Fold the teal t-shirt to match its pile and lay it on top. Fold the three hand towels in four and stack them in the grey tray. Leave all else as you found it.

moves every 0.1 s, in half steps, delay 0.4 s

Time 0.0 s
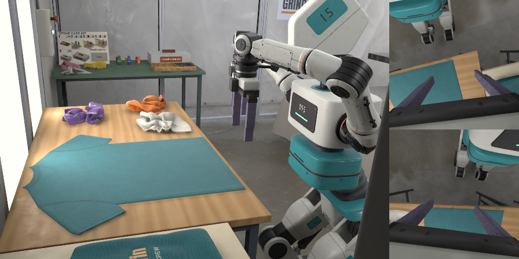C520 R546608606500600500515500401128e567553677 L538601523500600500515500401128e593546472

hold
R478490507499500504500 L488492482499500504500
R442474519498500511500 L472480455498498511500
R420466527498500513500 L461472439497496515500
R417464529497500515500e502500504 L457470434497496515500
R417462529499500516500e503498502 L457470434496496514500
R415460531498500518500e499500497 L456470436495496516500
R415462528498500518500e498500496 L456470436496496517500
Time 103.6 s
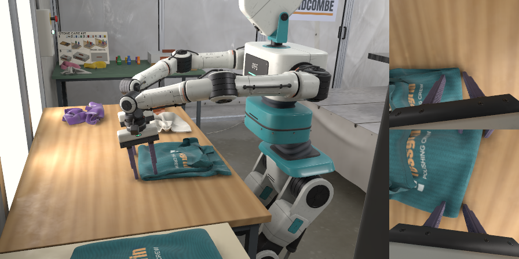C520 R453651594515599504405516474055e488569650 L462650543515599504405516475055e521565520

L500504500
R500504500 L500506500
R500504500
R500504500 L500504500
R500504500500500500492 L500504500500500500492
L500504500
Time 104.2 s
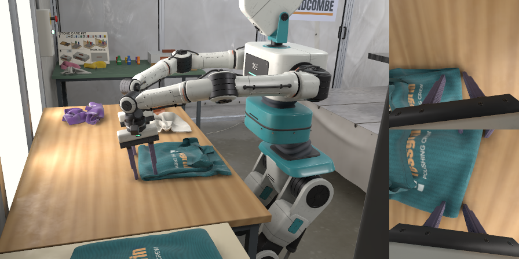C520 R453651594515599504405516474055e488570650 L462651543515599504405516474055e521566520

hold
hold
hold
R498504499
hold
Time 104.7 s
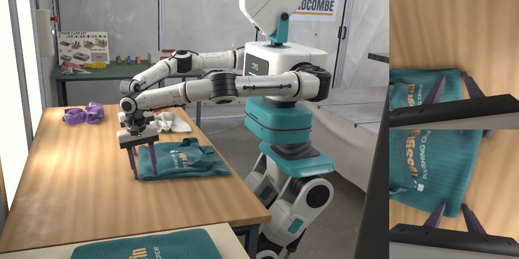C520 R453651594515599504405516474047e488570649 L462651543515599504405516474055e521566521

L498506499
hold
R498506499
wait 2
L500508500
R500504500
L498506499
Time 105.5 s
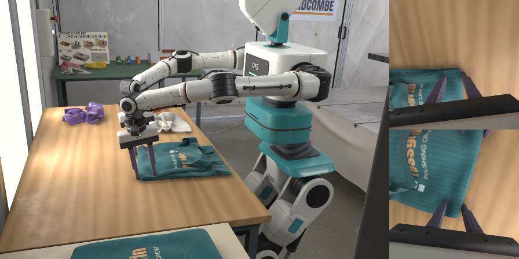C520 R453651594515599504405516475047e488570649 L462651543515599504405516474047e521566521

hold
R498506499
hold
hold
hold
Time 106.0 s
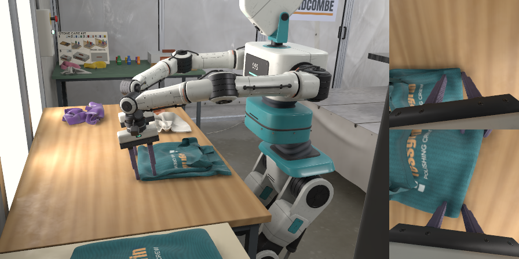C520 R453651594515599504405516474047e488570650 L462651543515599504405516474047e521566521

R498504499
hold
hold
R498506499
hold
hold
hold
L500508500
R498504499
hold
R498506499 L498506499
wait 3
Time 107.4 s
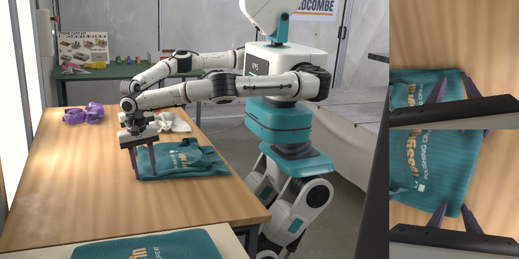C520 R453651594515599504405516475047e488570649 L462651543515599504405516474047e521566521

R498504499
L500508500
R498506499
hold
L498506499
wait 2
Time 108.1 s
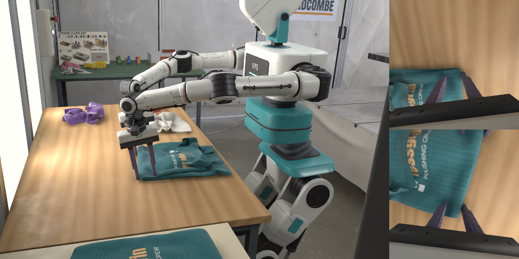C520 R453651594515599504405516475047e488570649 L462651543515599504405516474047e521566521

R498504499 L500508500
hold
hold
R498506499 L498506499
hold
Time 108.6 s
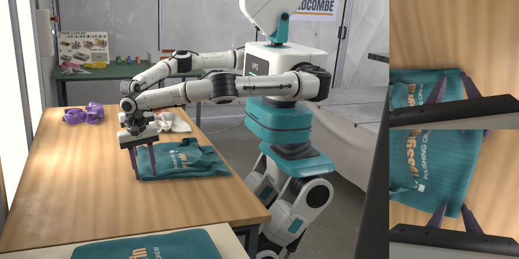C520 R453651594515599504405516475047e488570649 L462651543515599504405516474047e521566521

hold
hold
L500508500
hold
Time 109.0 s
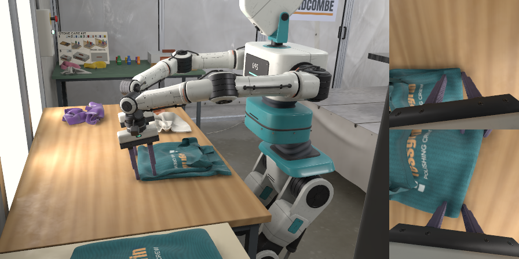C520 R453651594515599504405516475047e488570649 L462651543515599504405516474047e521566521

R500506500500500500490 L500508500500500500490
R502504501 L502506501
R506506502500500500490 L506506502500500500490
R506504502500500500490 L508506503500500500490
R508504503500500500490 L508508503500500500490
R508506503500500500490 L506508502500500500490
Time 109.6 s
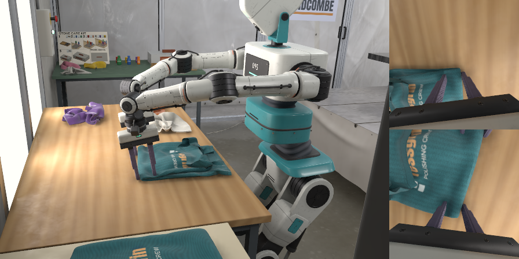C520 R453651594515599504405516475044e488570649 L462651543515599504405516474047e521566521

R508506503 L509506501500500500490
R508508503500500500490 L509508501500500500490
R511508502500500500490 L509508501500500500490
R509508504500500500491 L509510501500500500493
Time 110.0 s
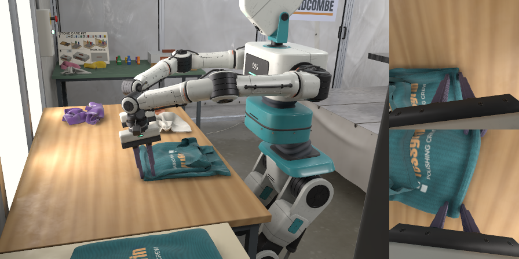C520 R455651595515599504405516475028e488569651 L463651544515599504405516474021e522565519

R509508504501500498491 L509510501500500500494
R508508503501500498494 L510508499
R509508504500500500494 L510508499
hold
